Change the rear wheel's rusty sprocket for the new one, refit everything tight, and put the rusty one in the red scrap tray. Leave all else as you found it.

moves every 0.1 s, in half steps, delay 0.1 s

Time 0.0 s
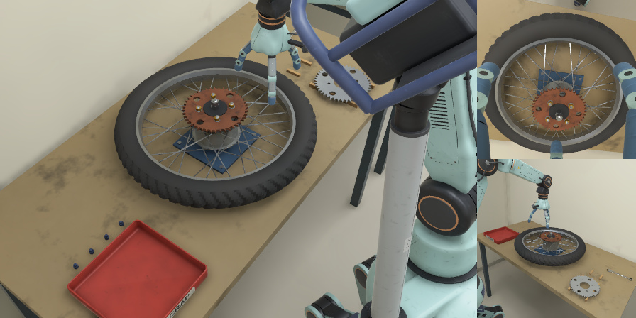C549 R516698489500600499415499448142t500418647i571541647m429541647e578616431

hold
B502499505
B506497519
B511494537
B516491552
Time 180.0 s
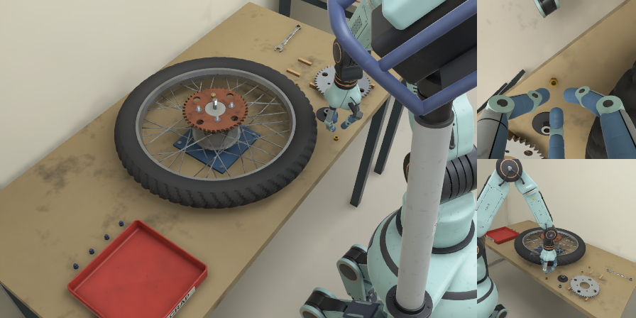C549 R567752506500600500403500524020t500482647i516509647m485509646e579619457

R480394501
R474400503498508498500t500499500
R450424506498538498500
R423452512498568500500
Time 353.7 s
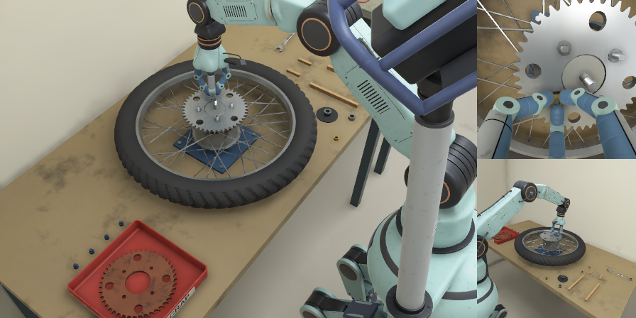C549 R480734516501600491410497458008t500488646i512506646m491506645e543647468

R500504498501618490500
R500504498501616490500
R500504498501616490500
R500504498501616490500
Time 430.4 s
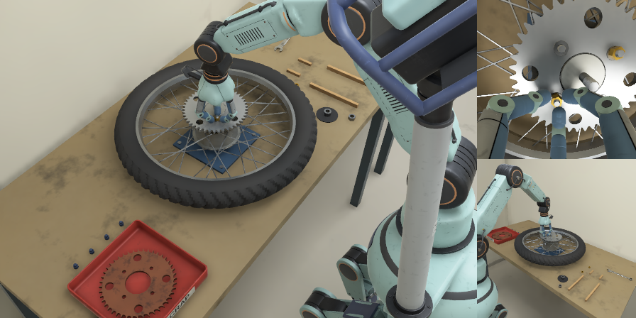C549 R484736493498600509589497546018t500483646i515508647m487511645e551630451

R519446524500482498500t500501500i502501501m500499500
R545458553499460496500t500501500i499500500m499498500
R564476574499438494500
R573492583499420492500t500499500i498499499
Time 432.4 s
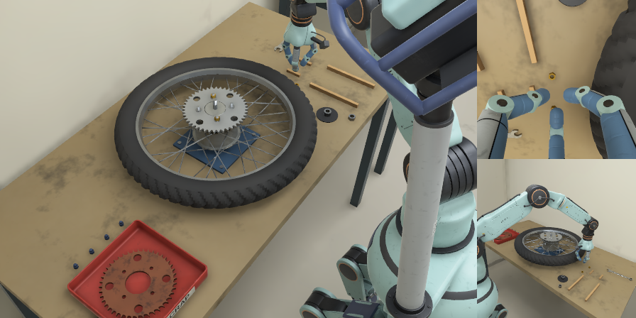C549 R543749562500600500406500466020t500482646i516509647m485509646e569648489

R505548505500466500500
R502536502500488500500
R502520502
hold
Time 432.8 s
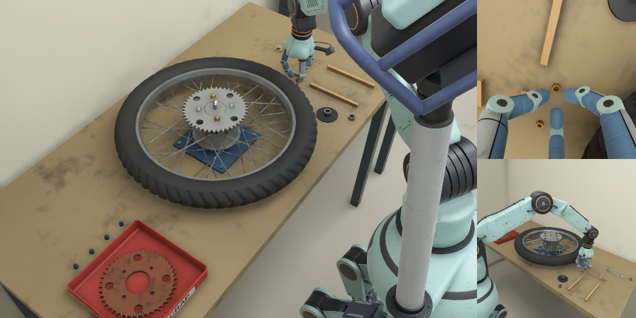C549 R544760564500600500421500439020t500482646i516509647m485509646e569654492

R500500500
hold
hold
R498508500500502500500
R498520500500504500500
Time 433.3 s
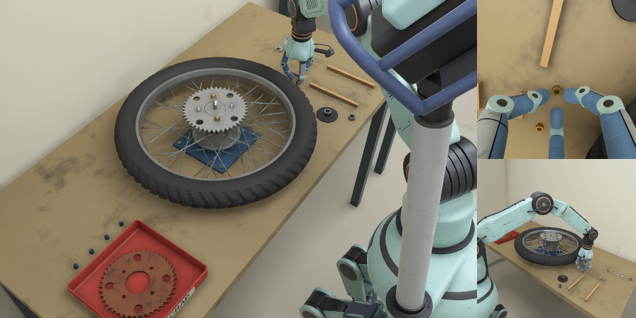C549 R544761564500600500421500439020t500482646i516509647m485509646e568655493

R498526498500506500500
R500526498
R500522500500502500500
R498516500
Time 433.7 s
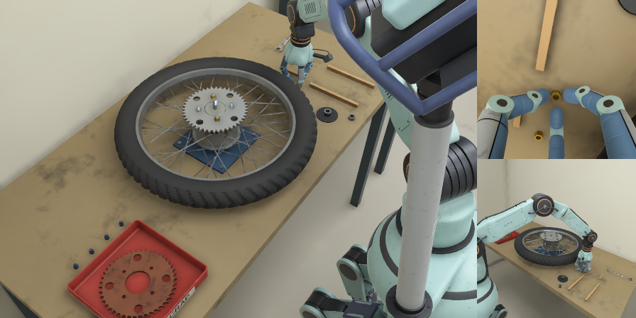C549 R544766564500600500419500441020t500482646i516509647m485509646e568657494

R498510500
R500504500
hold
hold
Rt500504500i496498500m503498500
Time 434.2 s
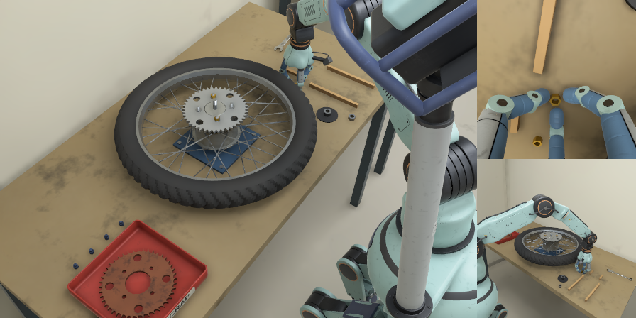C549 R544768564500600500419500442020t500482646i516509646m485509646e568658494

hold
Rt500504500m503498500
Rt500504500i496498500m503498500
Rt500504500i496498500m503498500
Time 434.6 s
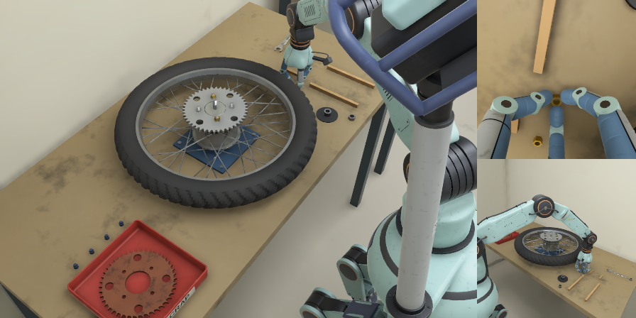C549 R544768564500600500419500442013t500486646i513507646m488507646e568658494

Rt500504500m503498500
Rt500501499i498499499m502498499
Rt500502498i496498497m504498497
hold
Ri497498498m503498498
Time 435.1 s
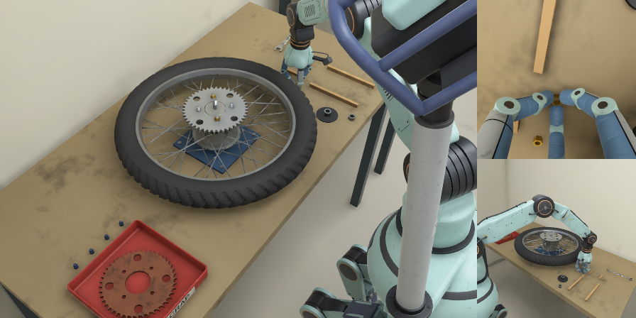C549 R544768564500600500419500442010t500487646i511506646m489507646e568658494

hold
hold
R498476498
R495446495500496500500
R493420491500484500500
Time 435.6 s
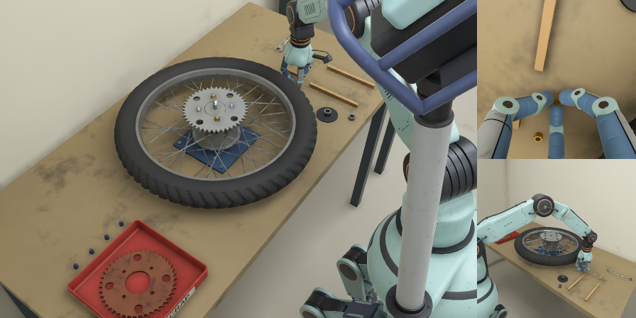C549 R543764564500600500419500442010t500487646i511506646m489507646e568657494

R490404487500474500500
R488394485500470500500
R486390482498466500500
R479396475498464500500
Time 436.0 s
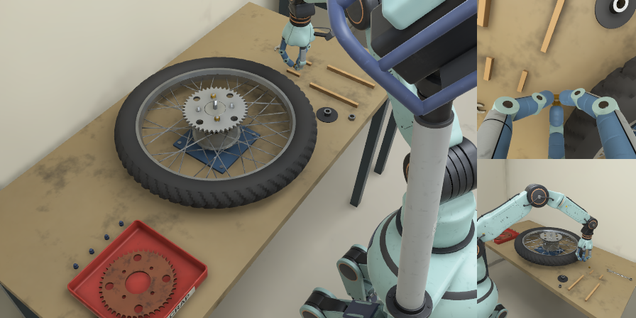C549 R541743561500600501432500427010t500487646i511506646m489507646e569646487

R467408464500460500500
R450438444500456498500
R434466428498452498500
R427488419498448500500
